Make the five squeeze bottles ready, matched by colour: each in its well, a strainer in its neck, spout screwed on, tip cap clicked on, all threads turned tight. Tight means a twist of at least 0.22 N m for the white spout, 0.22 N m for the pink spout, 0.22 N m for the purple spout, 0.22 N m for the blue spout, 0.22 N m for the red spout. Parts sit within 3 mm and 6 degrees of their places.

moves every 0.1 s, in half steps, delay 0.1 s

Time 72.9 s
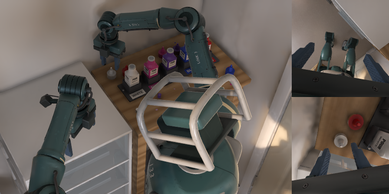C550 R474819555500600500589500455047e541742531 L460769434500600499544501590110e451727360

hold
R500500500
R500504500
R503516500
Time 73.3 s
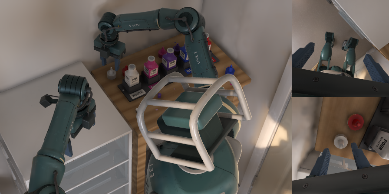C550 R474820555500600500588500453047e541742531 L460769434500600500544501590110e451727360

R506532503
R504548501
R501554501
R500542500
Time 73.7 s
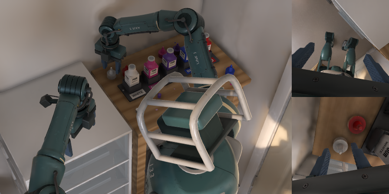C550 R475826555500600500588500453047e540745532 L460769434500600500544501590110e451727360

R500526500
R501512499
hold
hold
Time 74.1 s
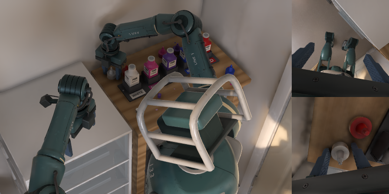C550 R475833555500600500588500453047e539747533 L460769434500600500544501590110e451727360

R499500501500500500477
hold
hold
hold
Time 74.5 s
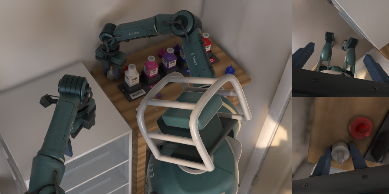C550 R475833555500600500588500453036e539747533 L460769434500600500544501590110e451727360

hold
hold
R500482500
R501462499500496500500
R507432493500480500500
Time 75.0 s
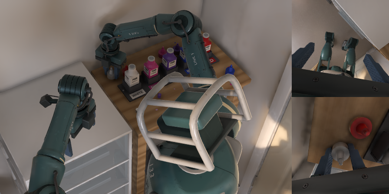C550 R475832555500600500588500453035e539747532 L460769434500600499544501590110e451727360

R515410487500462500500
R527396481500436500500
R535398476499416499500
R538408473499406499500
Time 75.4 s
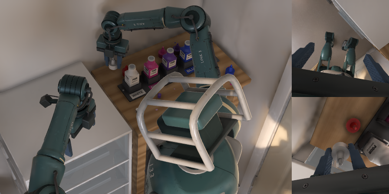C550 R478814552499600501598501480036e547741531 L460769434500600500544501590110e451727360

R539422471499404499500
R541448470499402499500
R541476470499402499500
R538494473499406499500
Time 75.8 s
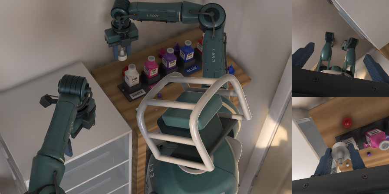C550 R487798546499600500588500548035e560739531 L460769434500600500544500590110e451727360

R535498476499414499500
R527500481499434499500
R518500487499458499500
R508500494500480500500
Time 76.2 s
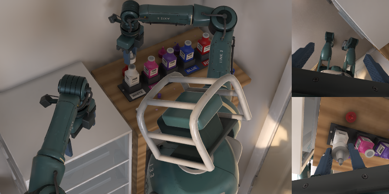C550 R494797541500600500545500589035e568743533 L460769434500600500544501590110e451727360

hold
hold
hold
R497512500e494508506
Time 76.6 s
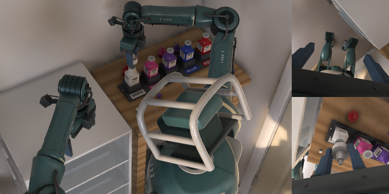C550 R495797541500600500537500593035e569744533 L460769434500600500544501590110e451727360

R496522499501500499500
R497532500
R500532500
R500528500
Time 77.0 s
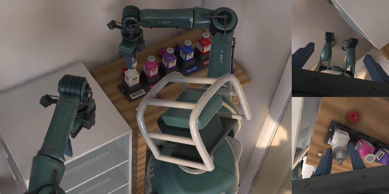C550 R495802541501600501537499593035e569745534 L460769434500600500544501590110e451727360

R500518500
R500510500
hold
hold
R500510500
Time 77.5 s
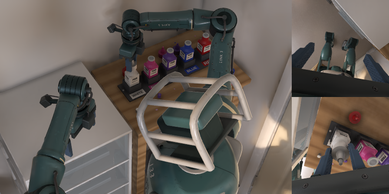C550 R494805540500600501537499593035e569747535 L460769434500600500544501590110e451727360

R500514500
R500516500
R501516501499506501500
R501516501499536501500
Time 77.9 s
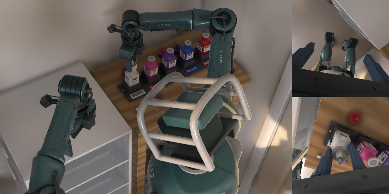C550 R494805540500600501537499593035e568746535 L460769434500600500544500590110e451727360

R501514501499570501500
R500508500500594500500
R501506501501608499500
R501506501500616500500
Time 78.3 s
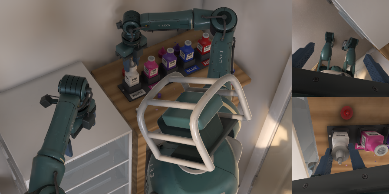C550 R494806541500600500579500562035e569745534 L460769434500600500544500590110e451727360

R503508500500616500500
R501508499500616500500e496486493
R501508499500616500500
R500508500500616500500
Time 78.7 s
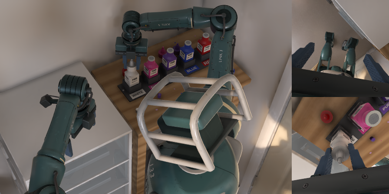C550 R495806541500600501599500483035e568741532 L460769434500600500544500590110e451727360

R500508500499616501500
R499508499499618501500
R499506499501616501500
R500506500501616501500
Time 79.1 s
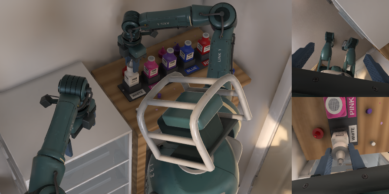C550 R495806540501600500553500415035e567736529 L460769434500600500544501590110e451727360

R500506500501616501500
R499506501501616501500e488478483
R499506501503616500500e491488492
R499506501503614500500e496498499
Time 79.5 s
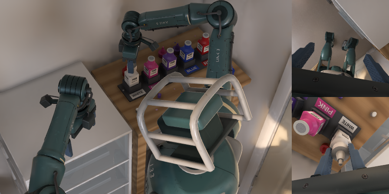C550 R495807540500600499472500404035e564730525 L460769434500600500544500590110e451727360

R499506501503614500500e497500500
R499506501503616500500e497498500
R499506501503616500500e497500500
R500506503503616500500e500504503
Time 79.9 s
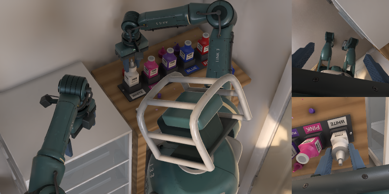C550 R495807540500600499410500456035e564730525 L460769434500600500544501590110e451727360

R500506503503614500500e496500499
R500506503501616499500e494496497
R500506503501616499500e496502501
R500506503501614499500e496500501
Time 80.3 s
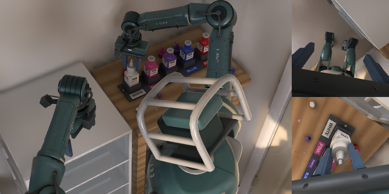C550 R495807540500600500407500537035e564730525 L460769434500600500544500590110e451727360

R500506503501612499500e496498499
R500506503501606499500
R500506503501590499500
R501506501501554499500
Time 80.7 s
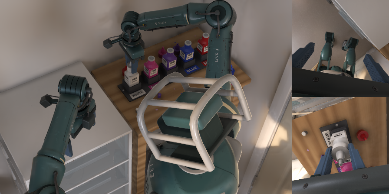C550 R494807540500600500460500592035e563729524 L460769434500600500544501590110e451727360

R501506501500520500500e499498499
R501506501500504500500
hold
R500500500500500500500
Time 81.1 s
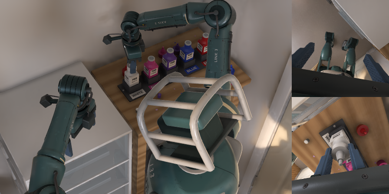C550 R494807540500600500475500597035e562727522 L460769434500600500544501590110e451727360

hold
hold
hold
R499502501500500500511
hold
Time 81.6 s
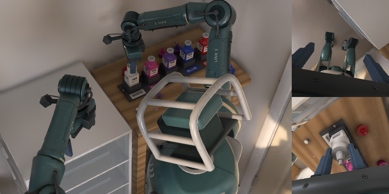C550 R494807540500600500475500597035e562727522 L460769434500600500544501590110e451727360

R500500500
hold
R500500500500498500500
R500502500501472499500
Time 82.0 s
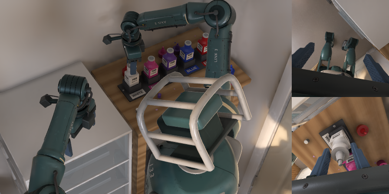C550 R494807540500600500475500597046e562727522 L460769434500600500544501590110e451727360

R500504500501438499500
R500504500499412499500
R501502501497396500500
R501500501499388499500
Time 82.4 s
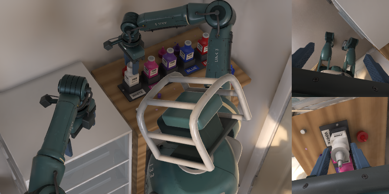C550 R494808540500600500440500580046e563730525 L460769434500600500544501590110e451727360

R500500500500386500500
R500500500500386500500e514536522
R500502500497384500500
R500502500499386499500
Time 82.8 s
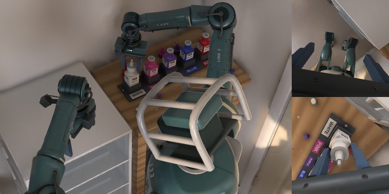C550 R495807540500600501400500510046e567737529 L460769434500600500544500590110e451727360

R500500500499386499500
R501500499499386499500
R500500500499386501500
R500500500499386501500
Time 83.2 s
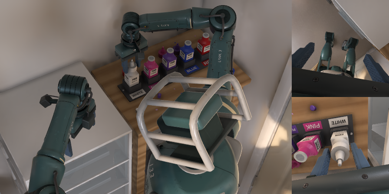C550 R495808540501600500426501433046e568742532 L460769434500600500544501590110e451727360

R500500500499386499500e503524511
R500500500499384499500
R500500500499386499500
R500500500500386500500
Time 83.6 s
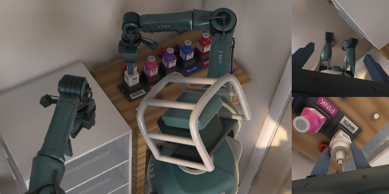C550 R495808540500600500500500400046e569747535 L460769434500600500544501590110e451727360

R500500500499386501500
R500500500497396500500
R500500500499410499500
R500502500500440500500e500512506
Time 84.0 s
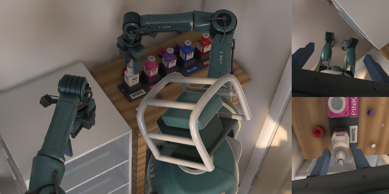C550 R495807540500600500572500431046e569749536 L460769434500600500544501590110e451727360

R500502500500476500500
R500500500
R499498499500500500479
hold
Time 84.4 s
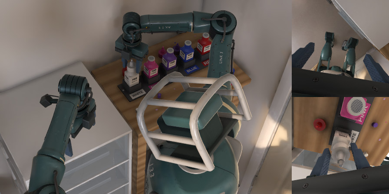C550 R495808540500600500588500452046e569751536 L460769434500600500544501590110e451727360

R500500500
hold
R500500500500502500500
R500500500500528500500
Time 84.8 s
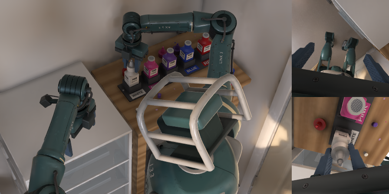C550 R495808540500600500588500452035e569751536 L460769434500600500544501590110e451727360

R500502500500562500500
R500502500501590499500
R500502500503606500500e499490496
R499502501501614501500
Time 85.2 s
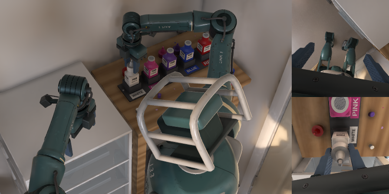C550 R495808540500600500563500423035e569749536 L460769434500600500544501590110e451727360

R499502501501614501500
R499500501501614501500
R499502501503614500500
R499502501503616500500e498486493
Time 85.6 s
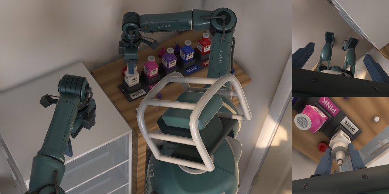C550 R495808540500600500486500401035e568746534 L460769434500600500544501590110e451727360

R499502501501614501500
R500502503501616501500
R499500501503614500500
R499500501503614500500
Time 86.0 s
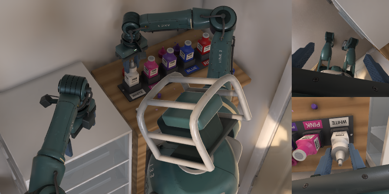C550 R495808540500600499417500445035e568742532 L460769434500600500544501590110e451727360

R500502500503614500500
R500502500503614500500e494476486
R499502501503616500500
R500502503503616500500
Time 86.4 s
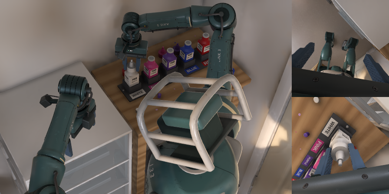C550 R495808540500600500403500524035e566736529 L460769434500600500544501590110e451727360

R500502503503612500500
R500502500503604500500
R500500500503592500500
R501500501503558500500e491486489
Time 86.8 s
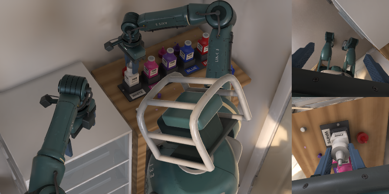C550 R495808540500600500451500587035e563730524 L460769434500600500544501590110e451727360

R500500503500524500500
hold
hold
R500500500503500500511
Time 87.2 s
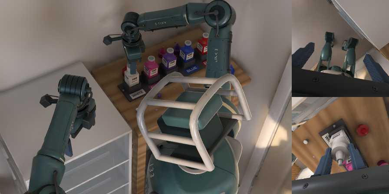C550 R495808540500600499475501597035e563728523 L460769434500600500544501590110e451727360

hold
hold
hold
R500500500500496500500
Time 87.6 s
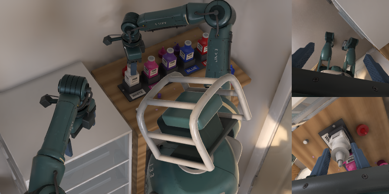C550 R495808540500600500476500597046e563728523 L460769434500600500544501590110e451727360

R500500500500472500500
R500500500499440499500
R500502500499412499500
R500502500499394499500
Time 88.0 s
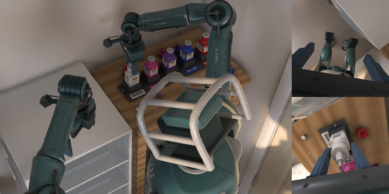C550 R495808540500600500455500589046e563729524 L460769434500600500544501590110e451727360

R500500500497386500500
R500500500497386500500
R500500500500388500500e513534521
R500500500500386500500
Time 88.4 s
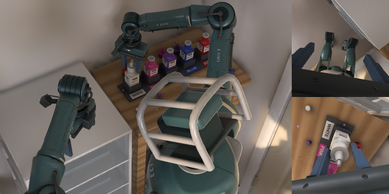C550 R495808540500600500405500531046e566736529 L460769434500600500544501590110e451727360

R500500500499384499500
R500500500499384499500
R500502500497386500500
R500500500499386501500
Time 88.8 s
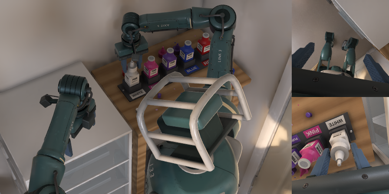C550 R495808540501600500413501450046e568742532 L460769434500600500544501590110e451727360

R500500500500386500500
R500500500500386500500e503524511
R499500499499384499500
R500502500499386499500
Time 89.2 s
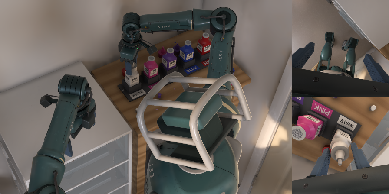C550 R495808540500600501479501402046e569746534 L460769434500600500544500590110e451727360

R500500500499386499500
R500500500497388500500
R500500500497396500500e502516507
R500500500500408500500
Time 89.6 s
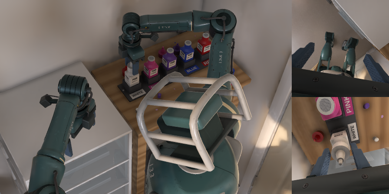C550 R495808540500600500558500419046e569749536 L460769434500600500544501590110e451727360

R500500500500440500500
R500500500500476500500
hold
R500500500500500500478
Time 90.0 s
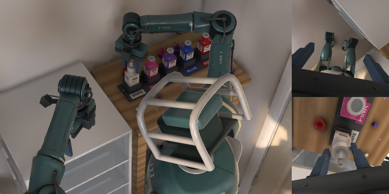C550 R495808540500600500588500452046e569751536 L460769434500600500544501590110e451727360

hold
hold
hold
R500500500500502500500
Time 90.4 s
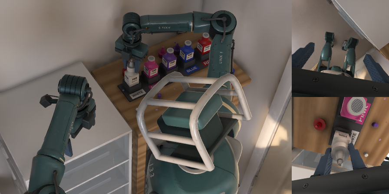C550 R495808540500600500588500452035e569751536 L460769434500600500544501590110e451727360

R500500500500520500500
R500500500500546500500
R500500500500576500500
R500500500501600501500e499492496
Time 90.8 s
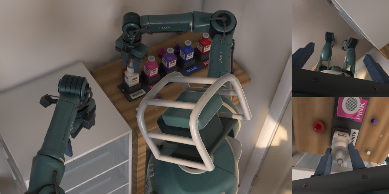C550 R495808540500600500579500439035e569750536 L460769434500600500544501590110e451727360

R500500500501612501500
R499500501501614501500
R499500501501614501500e497486494
R499500501503614500500
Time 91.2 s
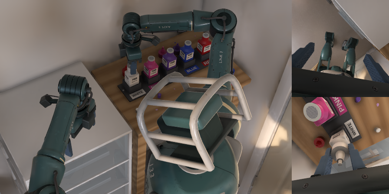C550 R495808540500600500514500401035e569747535 L460769434500600500544501590110e451727360

R499500501503616500500
R499500501503616500500e498484493
R499500501503614503500
R499500501503614503500
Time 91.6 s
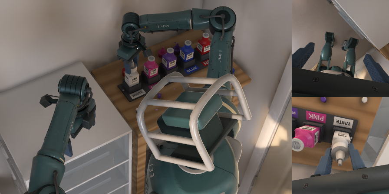C550 R495808540501600500436500423035e568744533 L460769434500600500544501590110e451727360

R500500500503614500500
R500500500503614500500
R500500500503614500500
R499500501503614500500e493476485
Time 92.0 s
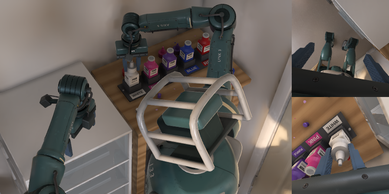C550 R495808540500600500400500495035e567739531 L460769434500600500544501590110e451727360

R499500501503598500500
R499500501501576501500
R500500503501546501500
hold
